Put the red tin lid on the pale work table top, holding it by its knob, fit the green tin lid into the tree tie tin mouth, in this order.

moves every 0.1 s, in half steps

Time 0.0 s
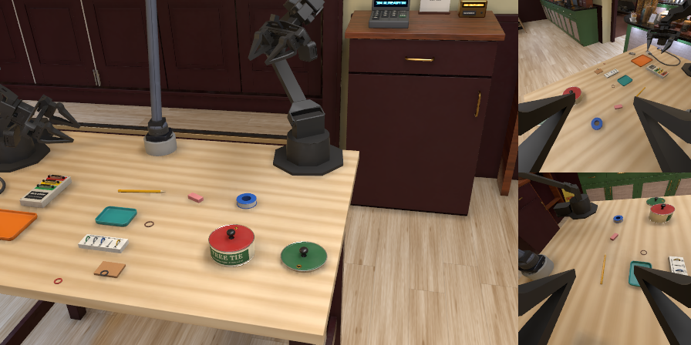C529 R379635545578562506497514401066 L496598554435557450441504581066

R502484500497500496500 L500496498
L496504487503504504500
L490516465507508507500
L483536436516512512500
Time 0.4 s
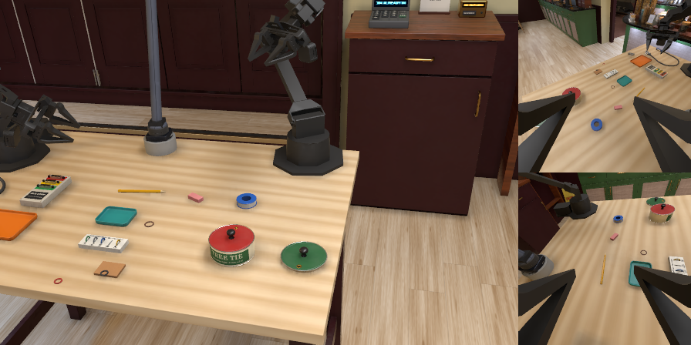C529 R379634545578562506497515401066 L495599552433556452443502582066

L477558407522512513500
L472576389524510510500
L470588379521504507500
L470596377519500503500
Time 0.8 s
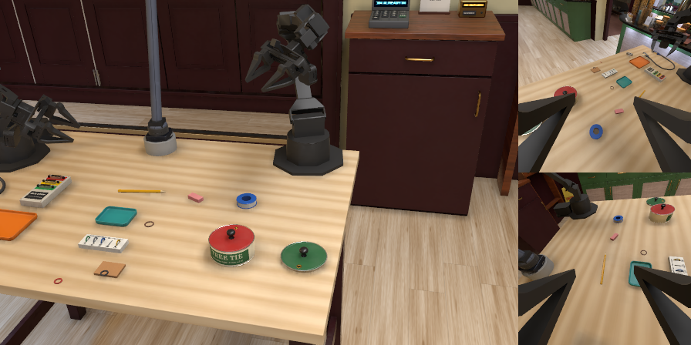C529 R379634545578562506497515401066 L492609536428557461447490584066

L470600377516496499500
L470596377512494498500
L471592375505492495500
L473592375501490492500
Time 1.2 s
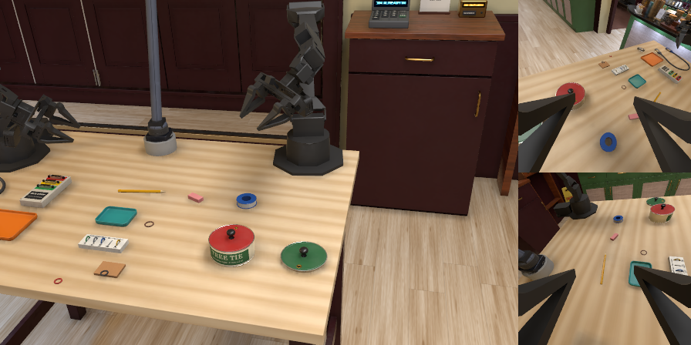C529 R379634545578562506497515401066 L488625517430561463444486582066

L474594377500490488500
L472598379498490486500
L473604383497490484500
L472606389495490481500
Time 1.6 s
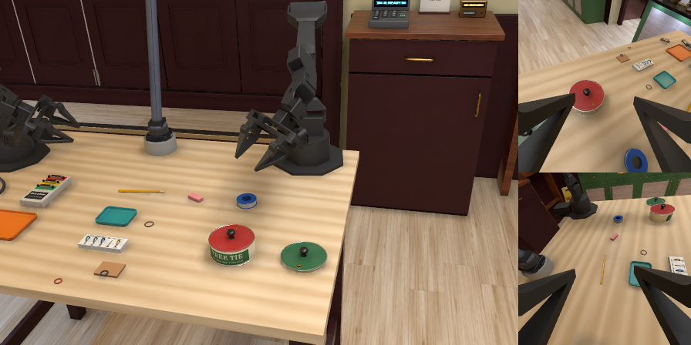C529 R379634545578562506497515401066 L484641500438567459439491579066

L469608396493492481500
L469596412493494481500
L471580434493496485500
L478552455494498489500
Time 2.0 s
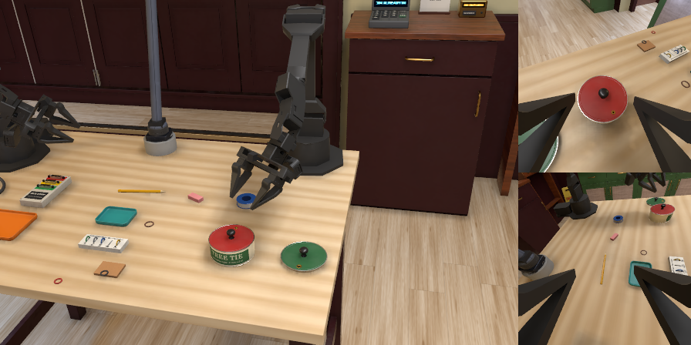C529 R379634545578562506497515401066 L481657488446572456436499577066

hold
L491504483
hold
L494490491496500501478
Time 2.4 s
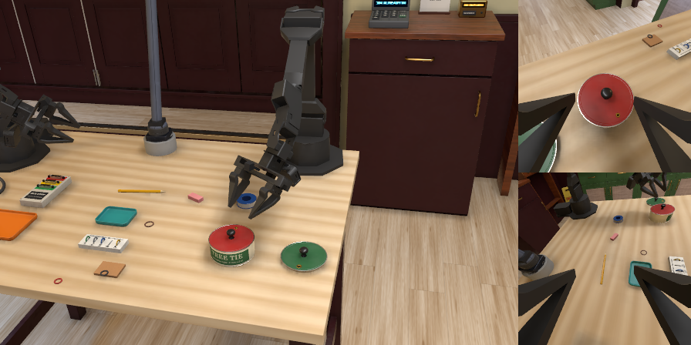C529 R379634545578562506497515401066 L480660486448573456436500577065

L490492485
L481498481
L471514474494500501500
L463532470494502501500
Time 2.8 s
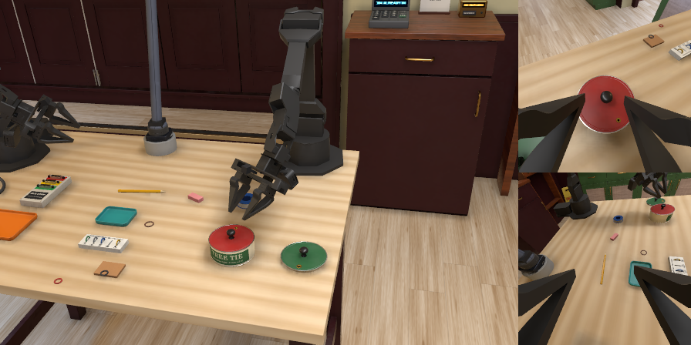C529 R379634545578562506497515401066 L477662485448573455436501577044

L463542470
L469540473
L476530478496500503500
L483518481
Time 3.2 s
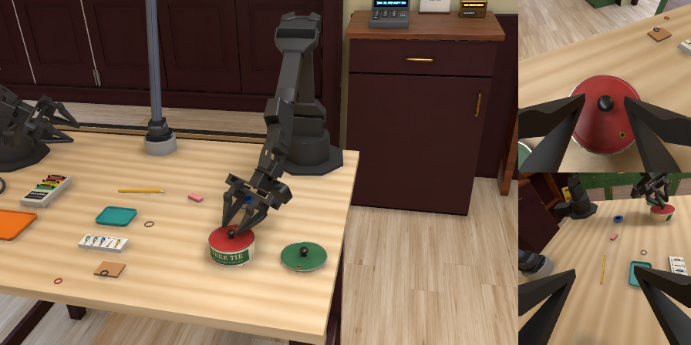C529 R379634545578562506497515401066 L473669482447572455437502578044

L487508484
hold
hold
hold
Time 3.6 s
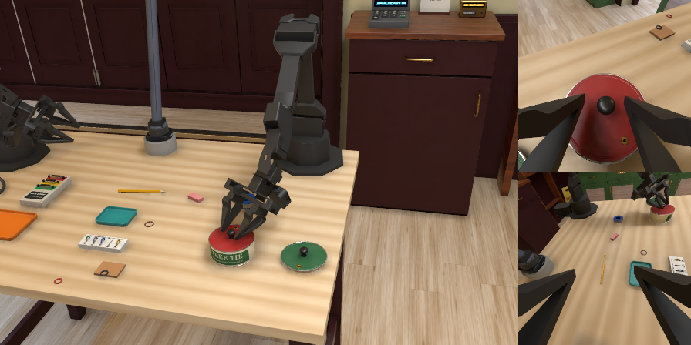C529 R379634545578562506497515401066 L473671481447572455437501577044

L495488493496500501460
L496488499496500501460
L499488504498500500460
L499488506
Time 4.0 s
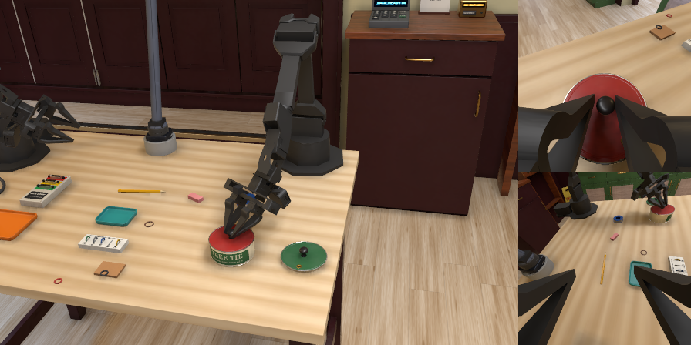C529 R379634545578562506497515401066 L473671481447572455437502577020

hold
hold
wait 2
L500454498494500503500
L506426499490498504500
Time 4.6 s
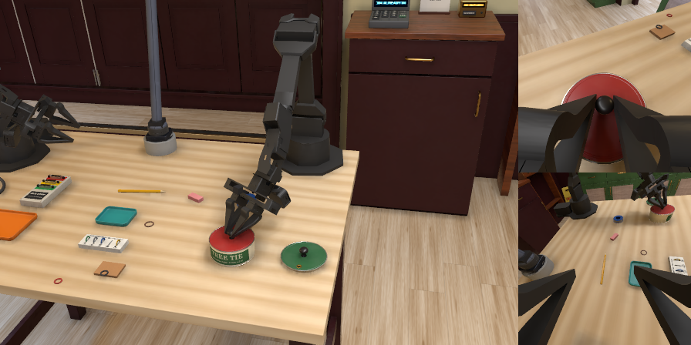C529 R379634545578562506497515401066 L473671482447572456437501577019

L532422521490494504500
L563428549490488502500
L591450576494484501500
L604468590496480501500
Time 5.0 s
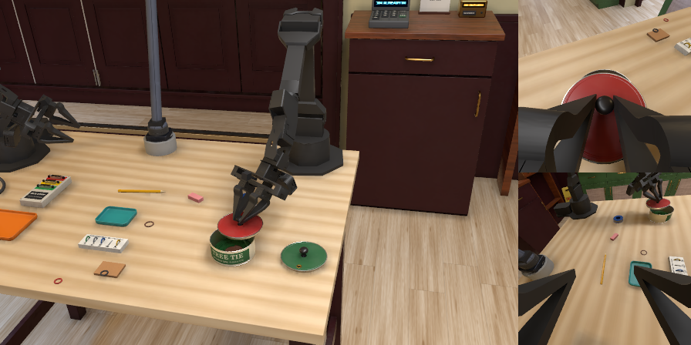C529 R379634545578562506497515401066 L480666488449572453433501574019

L607486596494482503500
L599508595495482505500
L582540580497484505500
L561564561499486506500
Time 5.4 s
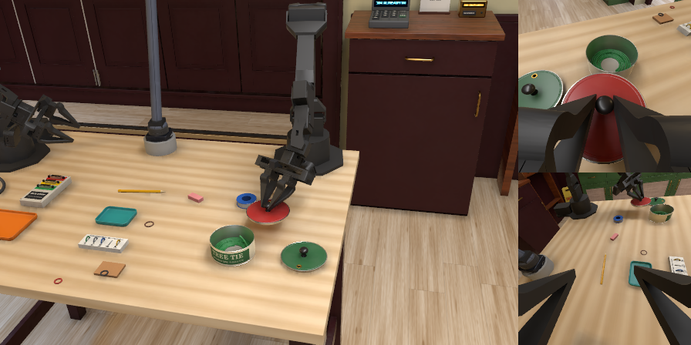C529 R379634545578562506497515401066 L495669503453572449428501569019

L538566536
L521562519
L510550509
L505536503
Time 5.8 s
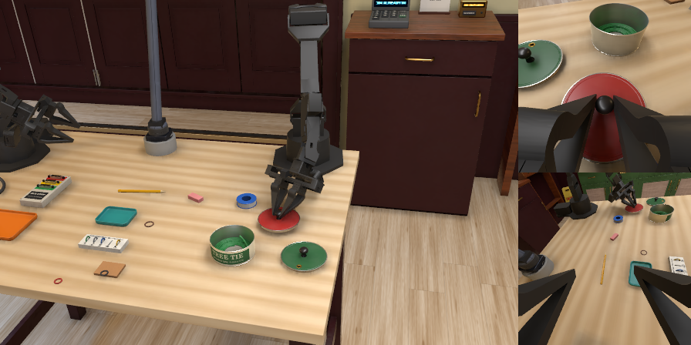C529 R379634545579562506497515401066 L500678507454571447426501567019

L502522500501496504500
hold
hold
L503514508
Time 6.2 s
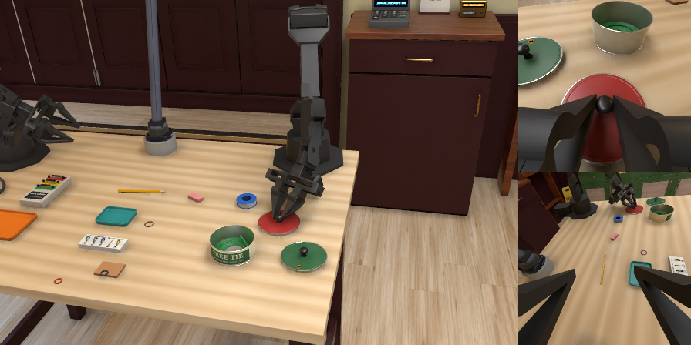C529 R379634545579562506497515401066 L499679506453569445425501566019

L503512508504500499526
L500502502500500500500
L497486494496500501500
L496480490494500501500
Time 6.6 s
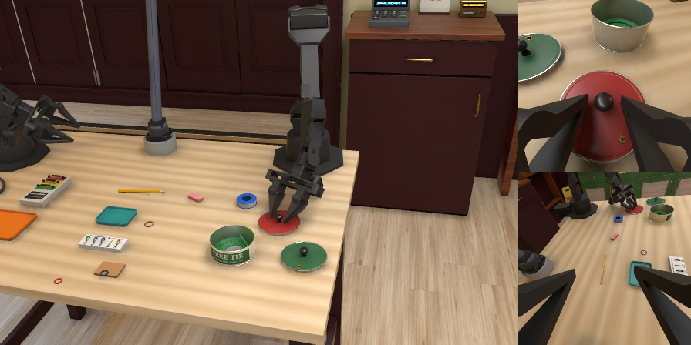C529 R379634545579562506497515401066 L499680507453570446425500566041

hold
hold
hold
L496468487491502506500
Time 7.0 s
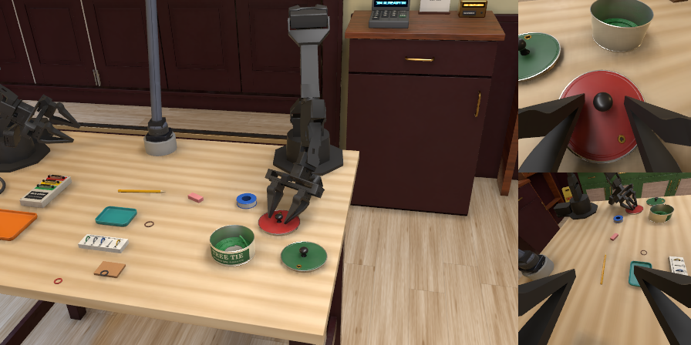C529 R379634545579562506497515401066 L499680507453570446425500566045

L496454487492502511500
L497438484495504517500
L501426482497506521500
L506428475505510519500
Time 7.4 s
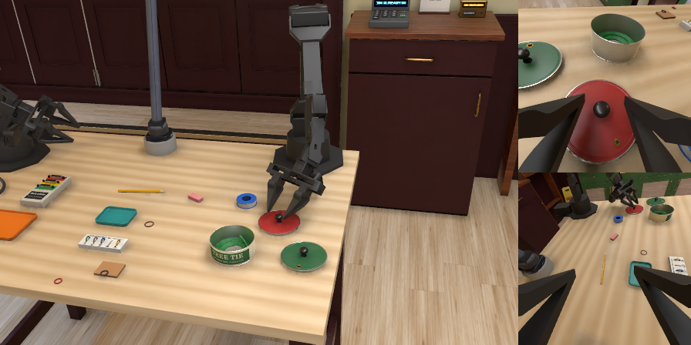C529 R379634545579562506497515401066 L499675507446567449426491567045

L513432467513516518500
L523442452524518508500
L530450438530522499500
L537470431538522484500
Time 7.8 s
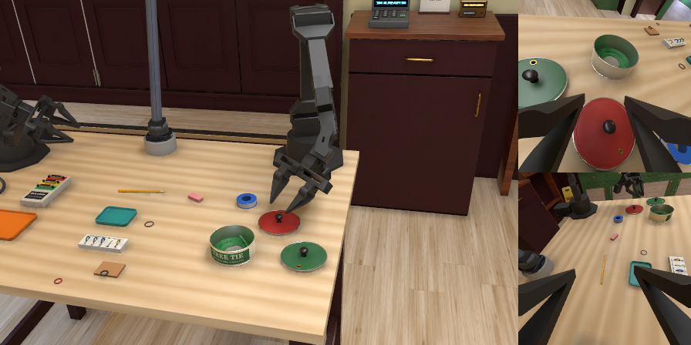C529 R379634545579562506497515401066 L501667500438570464433477570045

L540484425542522471500
L546492420544518456500
L547496415544512444500
L547496413538504433500
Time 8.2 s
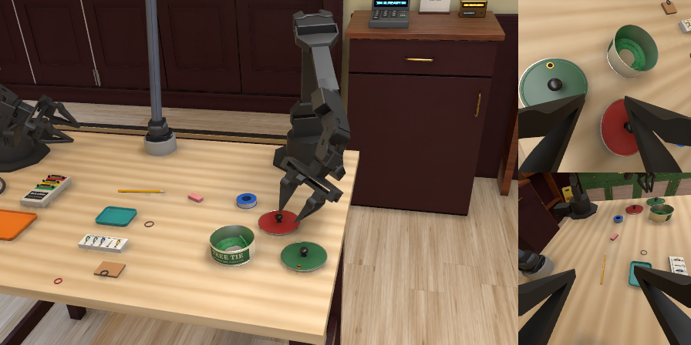C529 R379634545579562507497515401066 L508666489453588488432473569045

L545494414532496426500
L540492421522490425500
L533492430513488433500
L525494445507488444500
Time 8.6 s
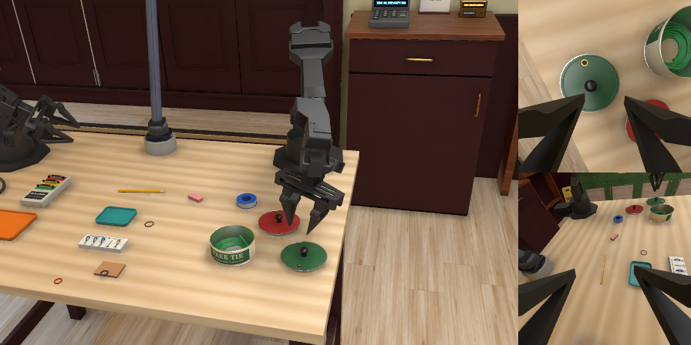C529 R379634545579562507497515401066 L514667478489599500422492562045

L517494457503490457500
L510494472
L503492481498496486500
hold
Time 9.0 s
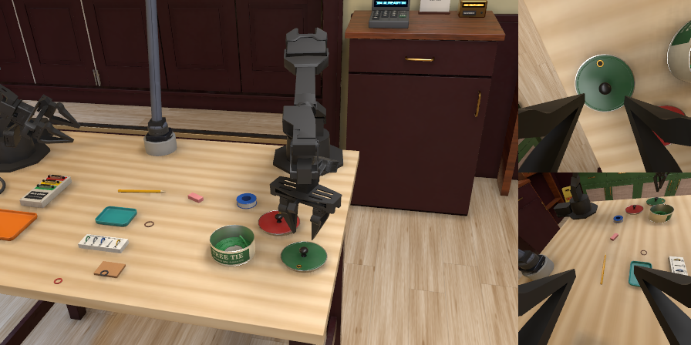C529 R379634545579562507497515401066 L516667474504600502419502559045

L499490492497500496500
hold
hold
L496514499498500500500
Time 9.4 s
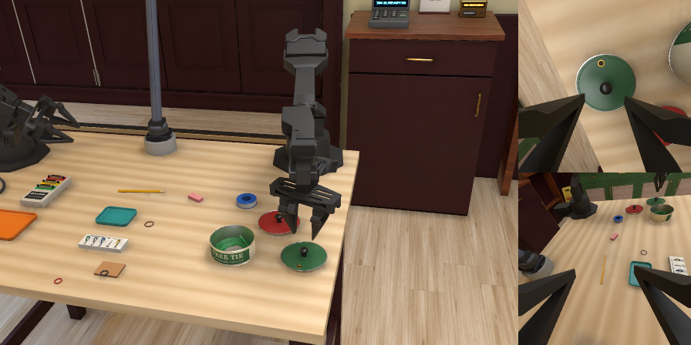C529 R379634545579562507497515401066 L516668474505600502419503559045

L494538503498500502500
L493556505500502502500
L493562505500502502500
L494550503
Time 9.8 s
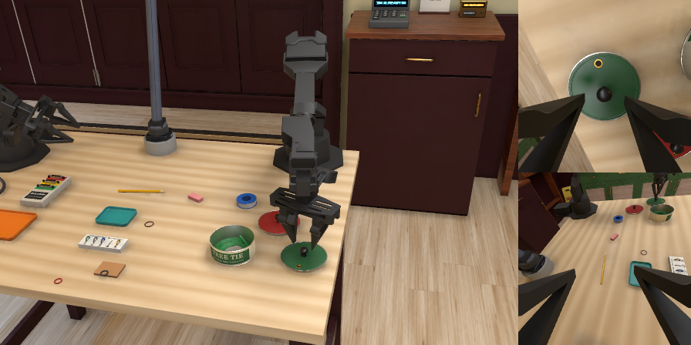C529 R379634545579562507497515401066 L516676475505600502419502559045

L494538501
L496520499
L496510499
hold
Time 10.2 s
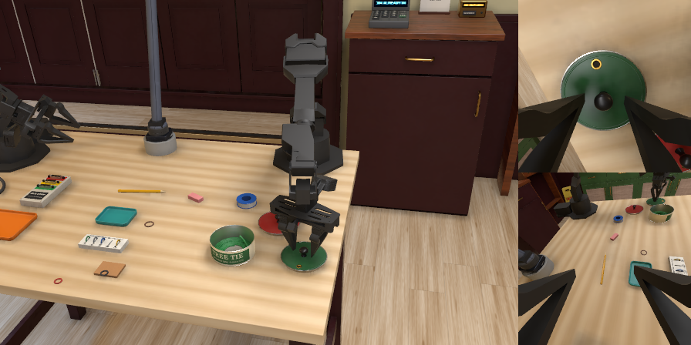C529 R379634545579562507497515401066 L516679475504600502419502559045

hold
L497486494496500501460
L497476492494500501460
L499474492494500501461
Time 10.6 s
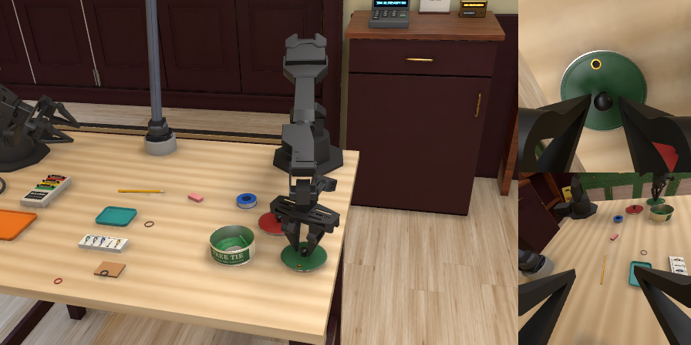C529 R379634545579562507497515401066 L516680475504600503419502559026

hold
hold
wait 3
L496442488490500502500
L488408488488500502500
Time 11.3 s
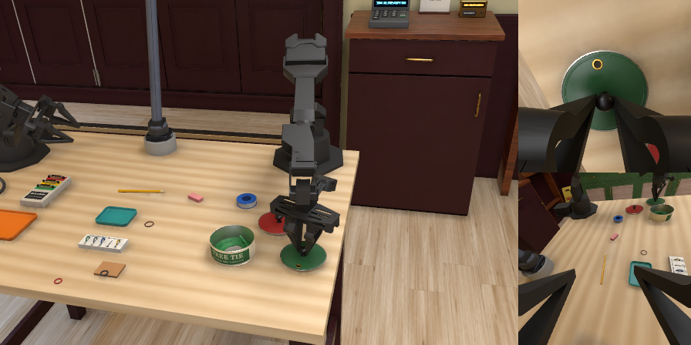C529 R379634545579562507497515401066 L516680475505600503419502559018

L466376491486504502500
L435354496484510503500
L394368507486516502500
L363396516488522502500
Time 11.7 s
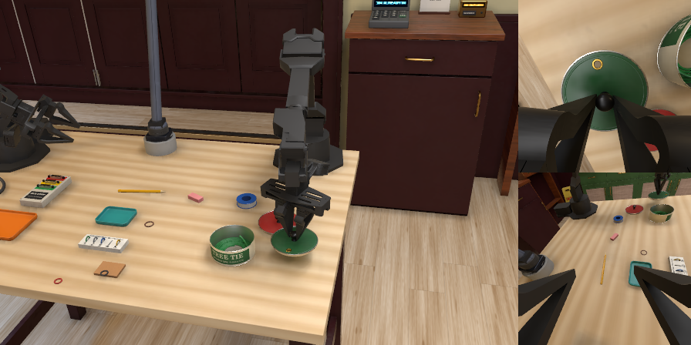C529 R379634545579562507497515401066 L509668476505600502421503562018

L343438522492526501500
L337472522496526501500
L355490518496524503500
L381506515496520503500
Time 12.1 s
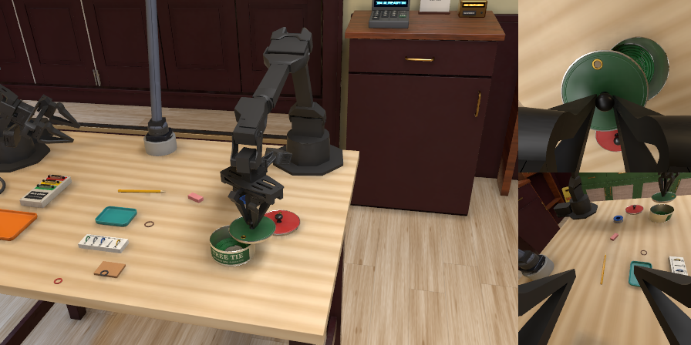C529 R379634545579562507497515401066 L487663480505600500430503571018

L423518513498514502500
L457520511500506500500
L481516505
hold
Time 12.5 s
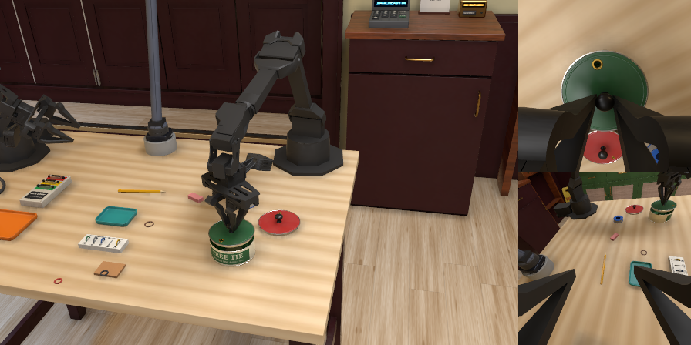C529 R379634545579562507497515401066 L478667482505600501434502575018

hold
hold
L500502500
L502508500
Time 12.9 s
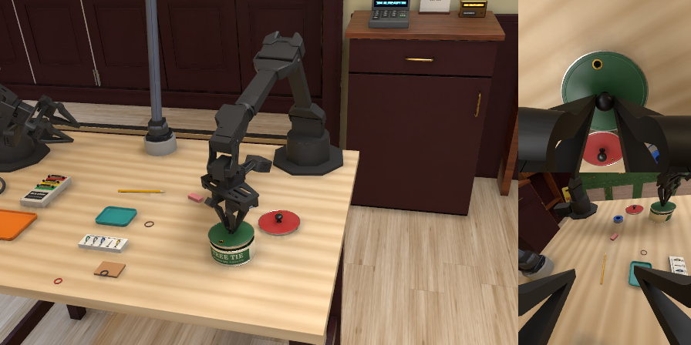C529 R379634545579562507497515401066 L477668482505600501434502575018

L502512500
L502514500
L502516498498502500500
L502516498
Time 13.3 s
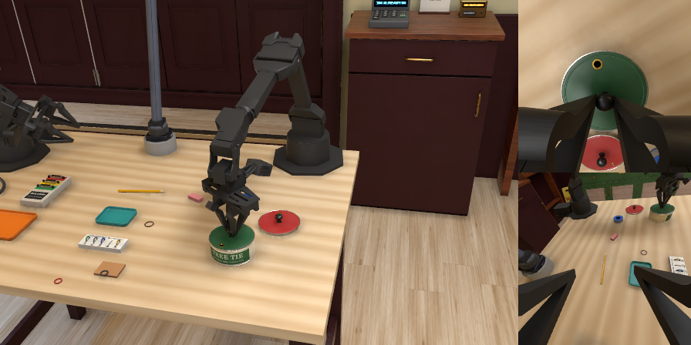C529 R379634545579562507497515401066 L478671482505600501434503575018

L502512498
hold
hold
L499486496496500503526
L497470494494500503500
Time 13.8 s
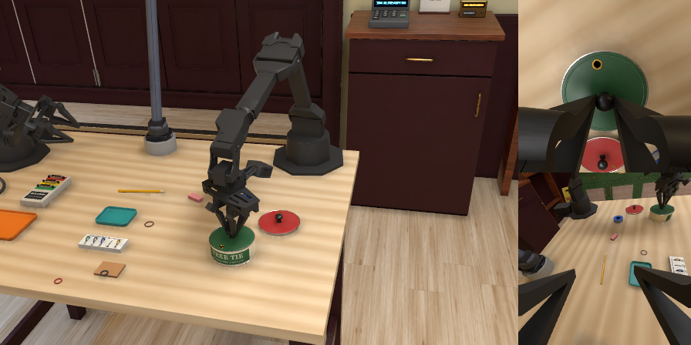C529 R379634545579562507497515401066 L477671482505600501435503576020

L497466492492500503500
hold
hold
hold
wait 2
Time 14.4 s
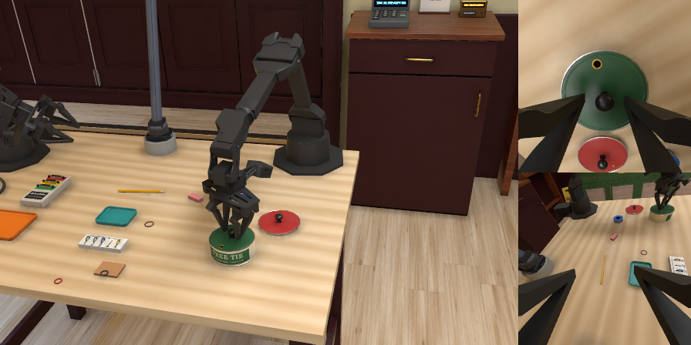C529 R379634545579562507497515401066 L478671482505600501435503576044

L496438490491500506522
L496408490489498506500
L498372490
L500342490
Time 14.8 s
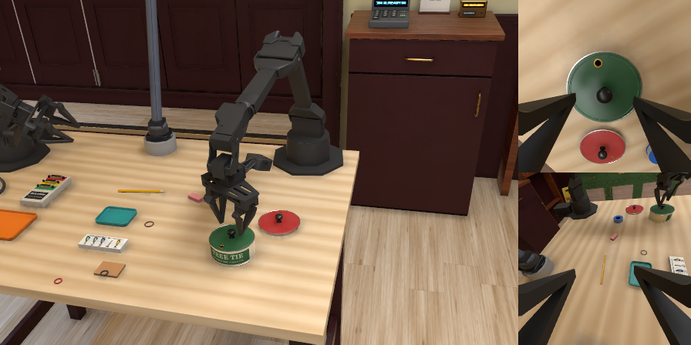C529 R379634545579562507497515401066 L477665482505600501435503576066

L501328494
L504326497489496506500
L504342499
L504366499
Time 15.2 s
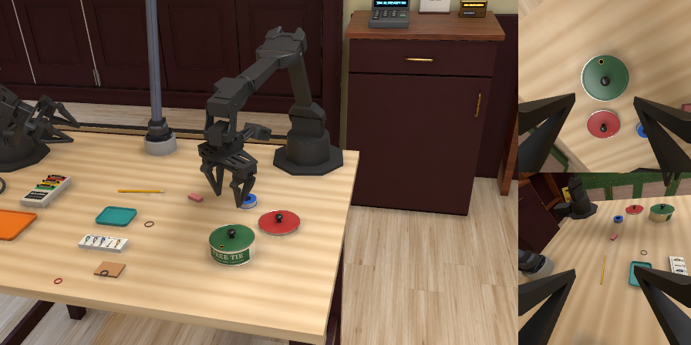C529 R379634545579562507497515401066 L478647482505600501434503575066

L504398499489498506500
L502424500
hold
hold
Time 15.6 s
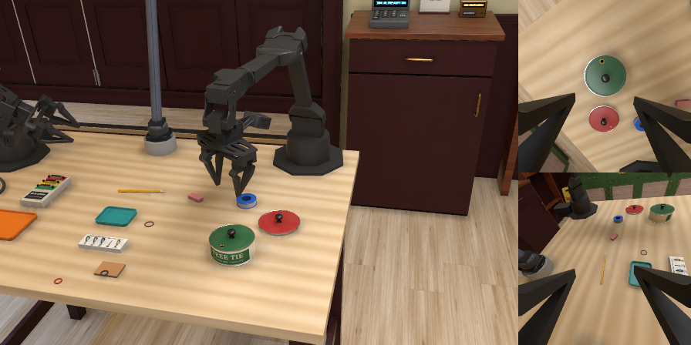C529 R379634545579562507497515401066 L478642482505600500433503575066

hold
hold
hold
hold
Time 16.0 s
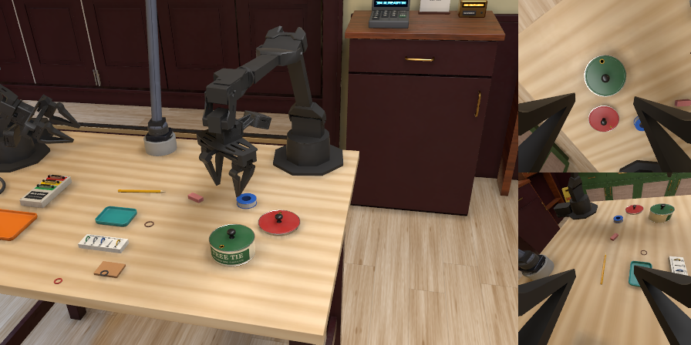C529 R379634545579562507497515401066 L478642482505600500433503575066

hold
hold
hold
hold
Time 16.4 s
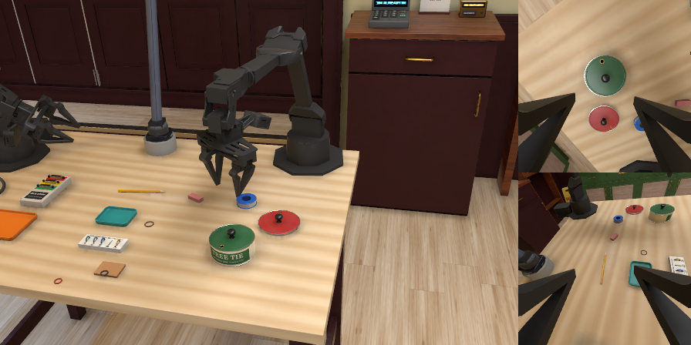C529 R379634545579562507497515401066 L478642482505600500433503575066

done
